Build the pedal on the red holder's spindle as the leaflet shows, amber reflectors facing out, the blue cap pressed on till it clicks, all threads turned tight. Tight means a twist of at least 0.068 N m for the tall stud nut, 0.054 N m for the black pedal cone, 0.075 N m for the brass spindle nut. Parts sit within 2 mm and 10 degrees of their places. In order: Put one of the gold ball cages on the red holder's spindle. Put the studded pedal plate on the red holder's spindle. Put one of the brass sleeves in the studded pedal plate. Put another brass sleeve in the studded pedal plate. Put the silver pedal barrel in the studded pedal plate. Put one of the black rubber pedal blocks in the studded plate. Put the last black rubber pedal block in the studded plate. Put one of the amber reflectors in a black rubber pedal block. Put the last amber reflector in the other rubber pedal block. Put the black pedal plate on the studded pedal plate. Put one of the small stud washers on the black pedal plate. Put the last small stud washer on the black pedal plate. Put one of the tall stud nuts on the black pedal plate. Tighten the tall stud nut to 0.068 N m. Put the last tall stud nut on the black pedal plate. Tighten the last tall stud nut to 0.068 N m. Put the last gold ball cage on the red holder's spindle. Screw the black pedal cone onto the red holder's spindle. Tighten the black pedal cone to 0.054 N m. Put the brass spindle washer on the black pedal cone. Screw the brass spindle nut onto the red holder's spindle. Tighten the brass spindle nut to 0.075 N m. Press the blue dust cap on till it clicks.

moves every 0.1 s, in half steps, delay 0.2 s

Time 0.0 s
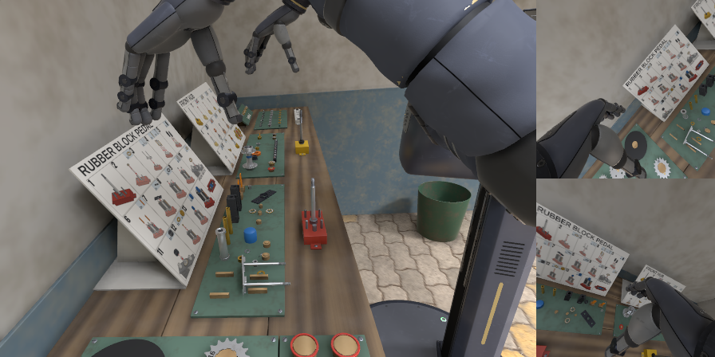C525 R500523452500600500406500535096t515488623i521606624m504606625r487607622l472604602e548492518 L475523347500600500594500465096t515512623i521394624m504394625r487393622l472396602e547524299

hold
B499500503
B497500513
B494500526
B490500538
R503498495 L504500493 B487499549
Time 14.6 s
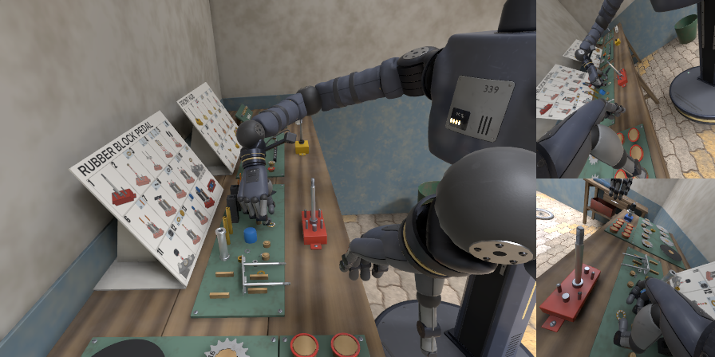C525 R494608419521598496484500401015t517525606i517568607m507543574r490540566l478539560e528556511 L534579323499600500521500402096t515512623i521394624m504394625r487393622l472396602e605565293

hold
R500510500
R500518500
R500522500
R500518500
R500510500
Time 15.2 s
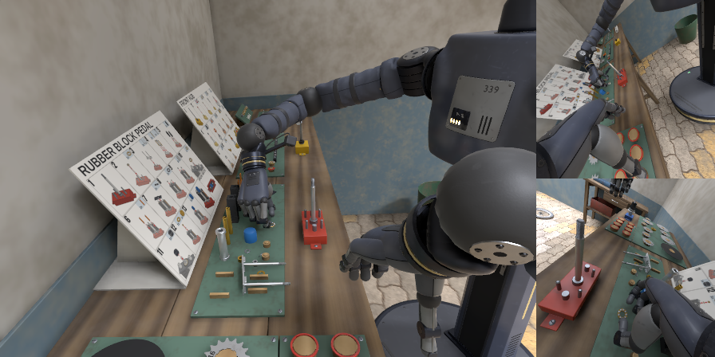C525 R494611419521598496484500401015t517525606i517568607m507543574r490540566l478539560e528557511 L534579322499600500521500402096t515512623i521394624m504394625r487393622l472396602e605565293

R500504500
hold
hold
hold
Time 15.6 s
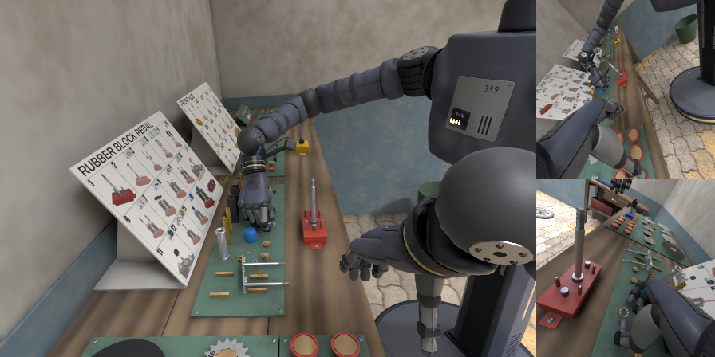C525 R494613419521598496484500401015t517525606i517568607m507543574r490540566l478539560e529558510 L534579322499600500521500402096t515512623i521394624m504394625r487393622l472396602e605565293

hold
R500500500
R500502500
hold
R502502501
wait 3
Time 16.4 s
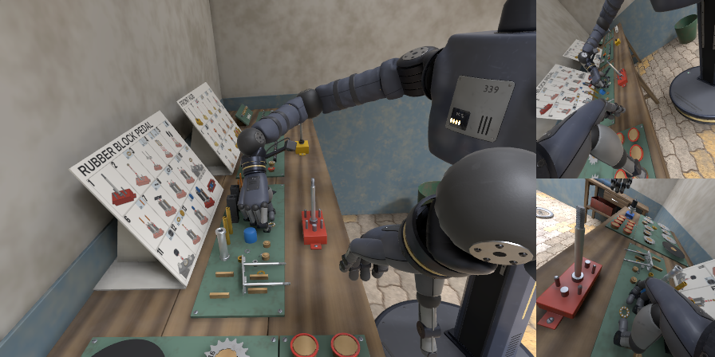C525 R494613419521598496484500401015t517525606i517568607m507543574r490540566l478539560e529558510 L534579322499600500521500402096t515512623i521394624m504394625r487393622l472396602e605565293

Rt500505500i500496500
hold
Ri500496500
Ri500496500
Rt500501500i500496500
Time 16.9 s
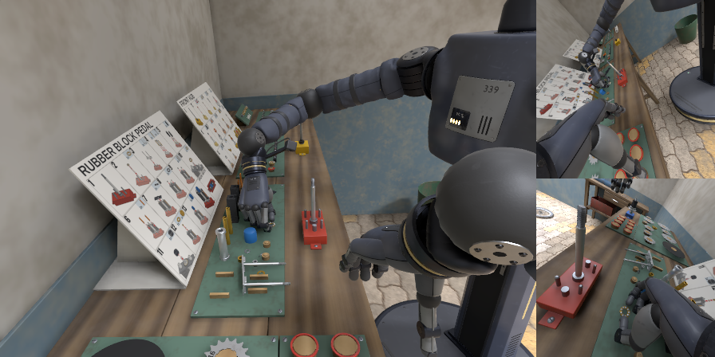C525 R494613419521598496484500401009t517530606i518565607m507543574r490540566l478539560e529558510 L534579322499600500521500402096t515512623i521394624m504394625r487393622l472396602e605565293

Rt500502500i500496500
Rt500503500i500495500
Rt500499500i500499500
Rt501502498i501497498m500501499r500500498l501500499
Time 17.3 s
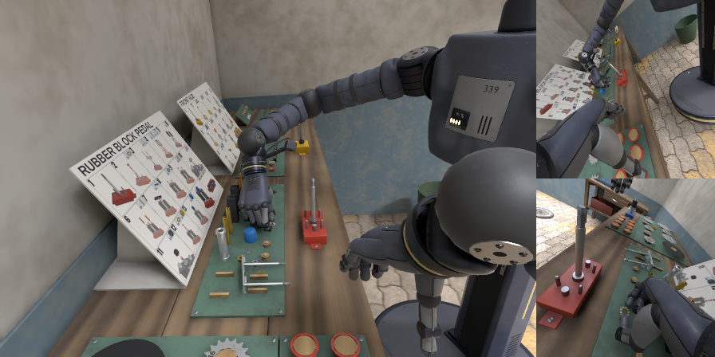C525 R494613419521598496484500401007t517531606i518562608m507543574r490540566l478539560e529558510 L534579322499600500521500402096t515512623i521394624m504394625r487393622l472396602e605565293

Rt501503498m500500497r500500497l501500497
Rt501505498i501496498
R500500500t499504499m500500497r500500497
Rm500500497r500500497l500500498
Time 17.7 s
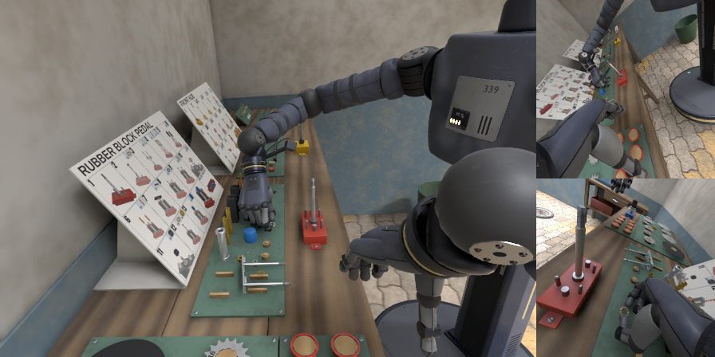C525 R494613419521598496484500401006t518531606i518561608m507543571r490540564l479539557e529558510 L534579322499600500521500402096t515512623i521394624m504394625r487393622l472396602e605565293

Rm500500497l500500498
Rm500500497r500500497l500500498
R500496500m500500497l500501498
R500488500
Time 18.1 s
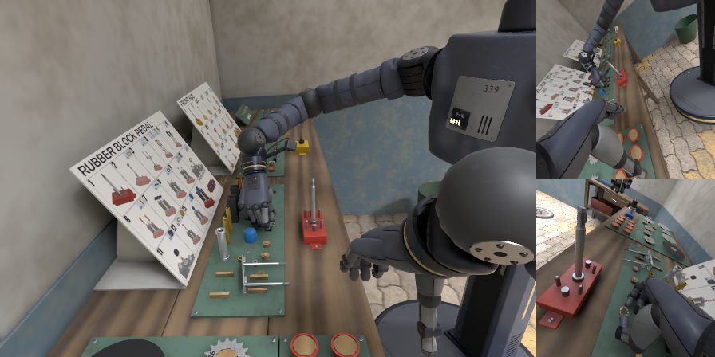C525 R494613419521598496484500401006t518531606i518561608m507543568r490540561l479539555e529558510 L534579322499600500521500402096t515512623i521394624m504394625r487393622l472396602e605565293

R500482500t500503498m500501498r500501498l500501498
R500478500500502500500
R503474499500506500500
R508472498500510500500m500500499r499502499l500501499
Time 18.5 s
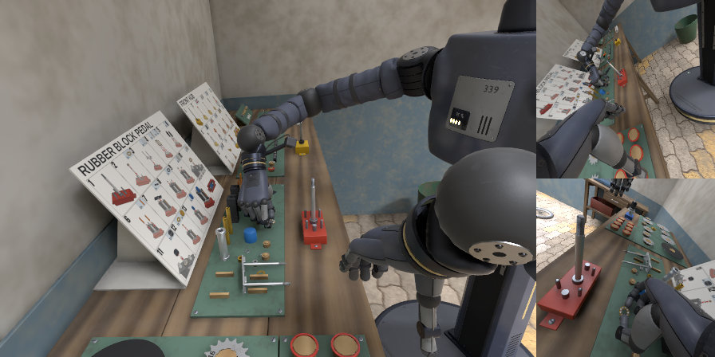C525 R494610419521598496483500401006t518531607i518561608m507544565r490540558l478541553e529557511 L534579322499600500521500402096t515512623i521394624m504394625r487393622l472396602e605565293

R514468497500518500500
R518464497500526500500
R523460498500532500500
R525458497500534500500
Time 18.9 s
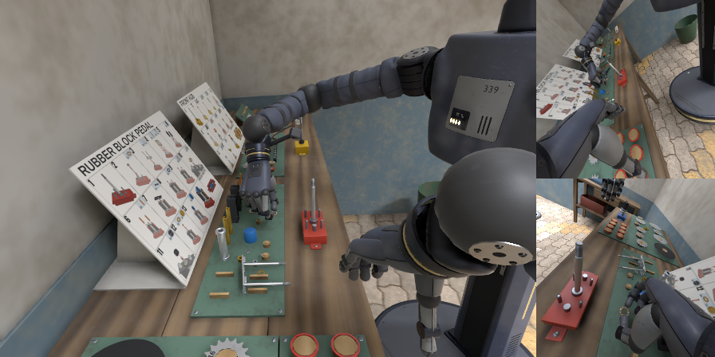C525 R496604418520598494473500404006t518531607i518561608m507544564r490542557l478542552e529554513 L534579322499600500521500402096t515512623i521394624m504394625r487393622l472396602e605565293

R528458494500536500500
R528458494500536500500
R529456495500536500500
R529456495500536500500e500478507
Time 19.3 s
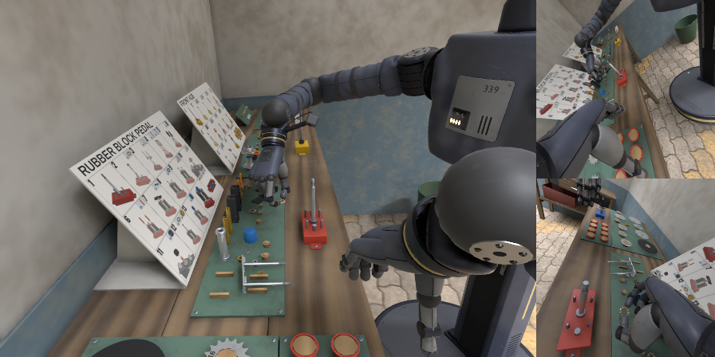C525 R502594417517598489446500416006t518531607i518561608m507544564r490542557l478542552e532549519 L534579322499600500521500402096t515512623i521394624m504394625r487393622l472396602e605565293

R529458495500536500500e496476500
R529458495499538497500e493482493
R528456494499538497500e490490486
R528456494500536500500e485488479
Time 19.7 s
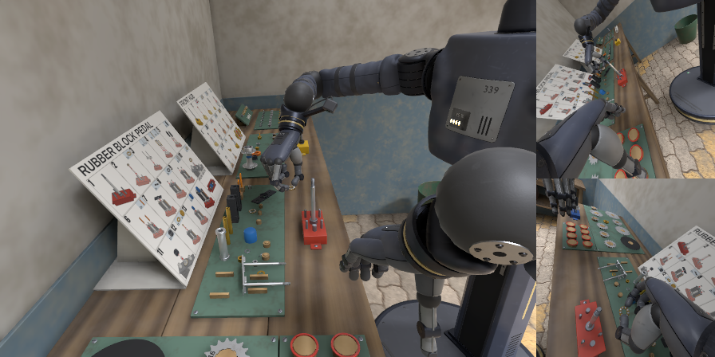C525 R508586416514598485427500431006t518531607i518561608m507544564r490542557l478542552e532545520 L534579322499600500521500402096t515512623i521394624m504394625r487393622l472396602e605565293

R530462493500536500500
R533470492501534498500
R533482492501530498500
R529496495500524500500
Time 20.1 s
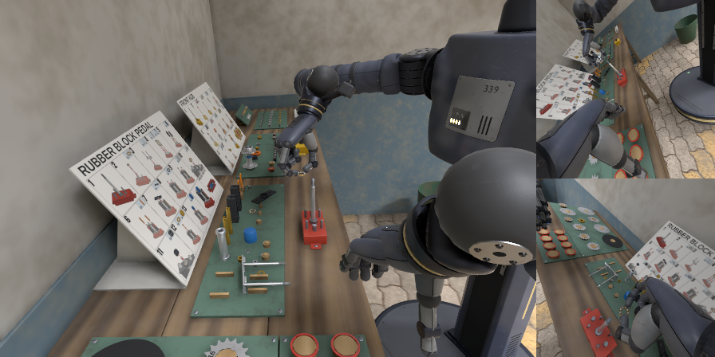C525 R514577415509598481411500454006t518531607i518561608m507544564r490542557l478542552e529543517 L534579323499600500521500402096t515512623i521394624m504394625r487393622l472396602e605565293

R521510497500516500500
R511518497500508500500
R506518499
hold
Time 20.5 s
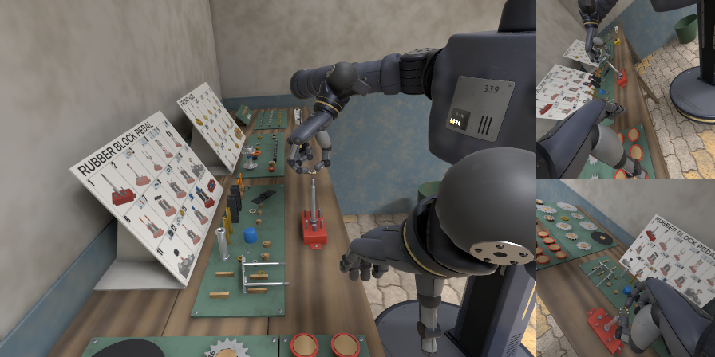C525 R519576413506598479405499469006t518531607i518561608m507544564r490542557l478542552e525543511 L534579322499600500521500402096t515512623i521394624m504394625r487393622l472396602e605565293

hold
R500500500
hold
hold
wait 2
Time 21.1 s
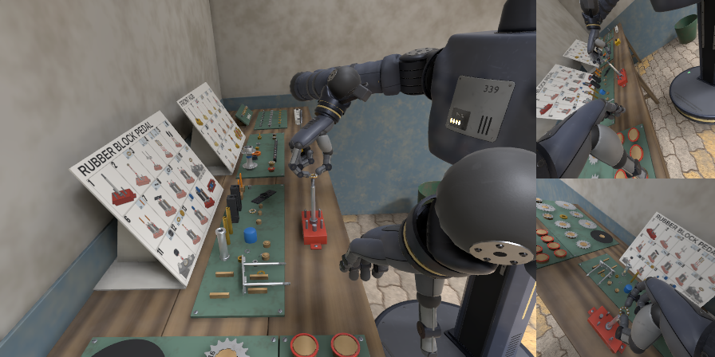C525 R519578413506598479405500469006t518531607i518561608m507544564r490542557l478542552e525544510 L534579322499600500521500402096t515512623i521394624m504394625r487393622l472396602e605565293

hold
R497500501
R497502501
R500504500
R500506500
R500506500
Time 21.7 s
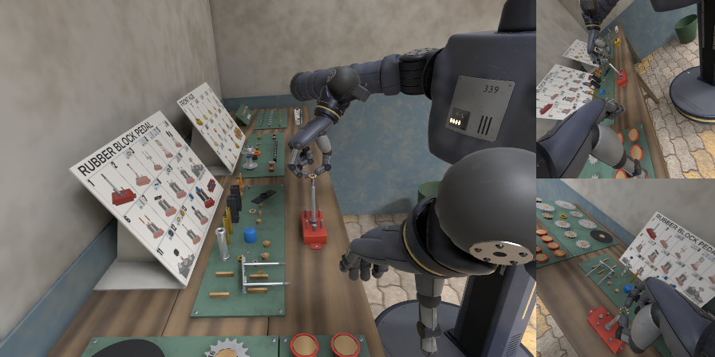C525 R519579413506598479405500469006t518531607i518561608m507544564r490542557l478542552e525544510 L534579322499600500521500402096t515512623i521394624m504394625r487393622l472396602e605565293

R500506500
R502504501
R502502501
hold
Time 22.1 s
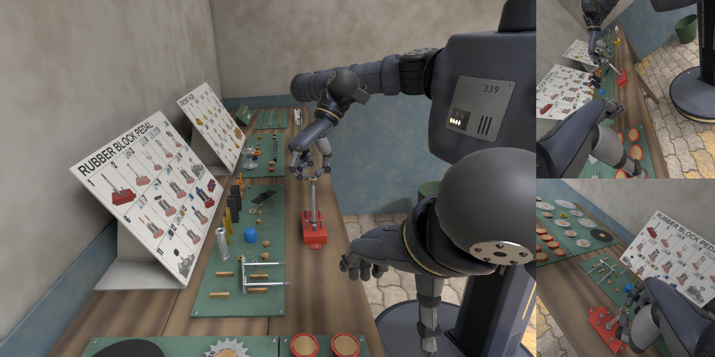C525 R519580413506598479405500469006t518531607i518561608m507544564r490542557l478542552e526545510 L534579322499600500521500402096t515512623i521394624m504394625r487393622l472396602e605565293

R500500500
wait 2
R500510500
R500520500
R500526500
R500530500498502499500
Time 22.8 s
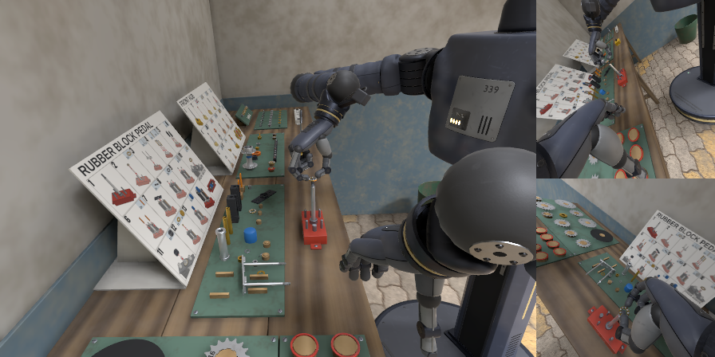C525 R519582413506598479405500469006t518531607i518561608m507544564r490542557l478542552e526546511 L534579322499600500521500402096t515512623i521394624m504394625r487393622l472396602e605565293

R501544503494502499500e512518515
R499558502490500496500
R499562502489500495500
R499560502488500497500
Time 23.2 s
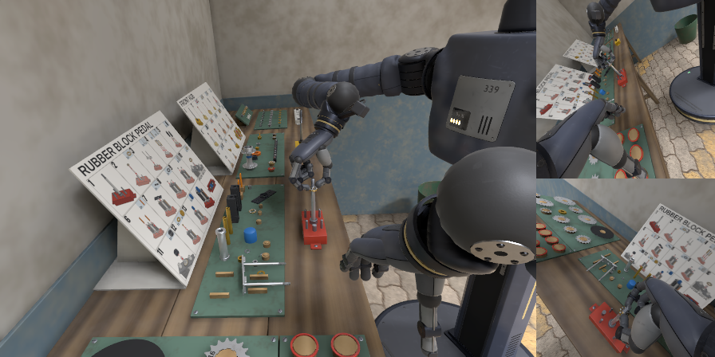C525 R519588413507597477405500470006t518531606i518561608m507544564r490542557l478542552e527549512 L534579322499600500521500402096t515512623i521394624m504394625r487393622l472396602e605565293

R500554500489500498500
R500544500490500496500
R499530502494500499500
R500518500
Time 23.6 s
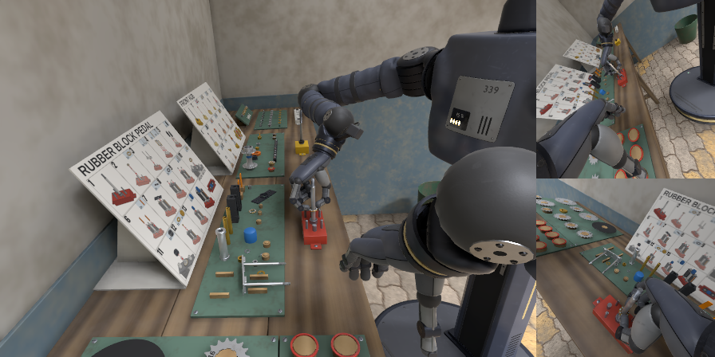C525 R519602413510595469405500469006t518531606i518561608m507544564r490542557l478542552e533557518 L534579323499600500521500402096t515512623i521394624m504394625r487393622l472396602e605565293

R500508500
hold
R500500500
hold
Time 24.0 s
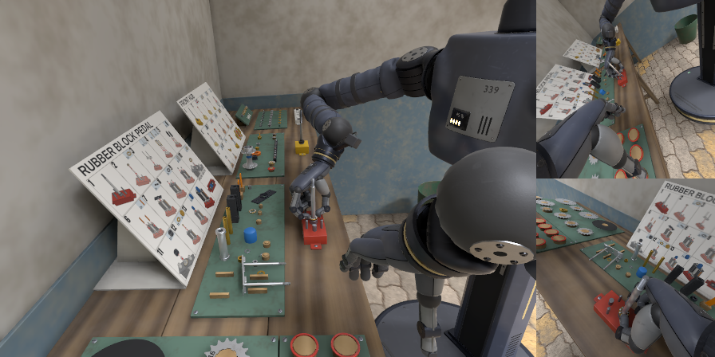C525 R519606413510594467405499469006t518531606i518561608m507544564r490542557l478542552e534559518 L534579322499600500521500402096t515512623i521394624m504394625r487393622l472396602e605565293

Rt500502499i500496499
Rt500501500i500499500
Rt500499500i500501500
Rt500497500i500503499
Rt500496500i500504500
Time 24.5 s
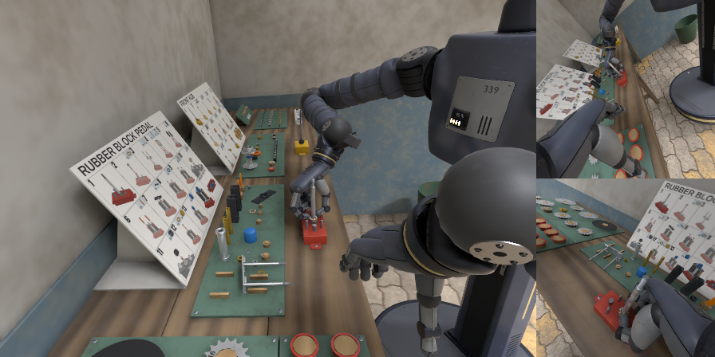C525 R519606413510594467405499469007t518531607i518561608m507544564r490542557l478542552e534559518 L534579322499600500521500402096t515512623i521394624m504394625r487393622l472396602e605565293

Ri500505500m500499504r500499502l500499501
Rm500500506r500499504l501497503
Ri499502500m500499507l501498504
Ri499500500m500500506l500499502
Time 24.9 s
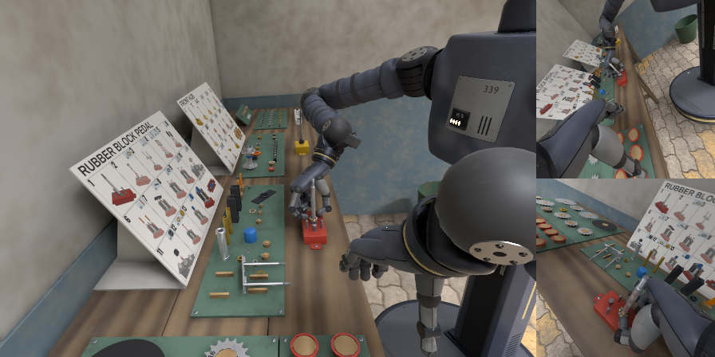C525 R519606413510594467405499469012t518527607i518566608m507543566r490542558l478541552e534559518 L534579322499600500521500402096t515512623i521394624m504394625r487393622l472396602e605565293

Rr500500502l500500502
Rr500500502
Rl501500502
Rr500500502
R500498500m500500501r500500502l501500502
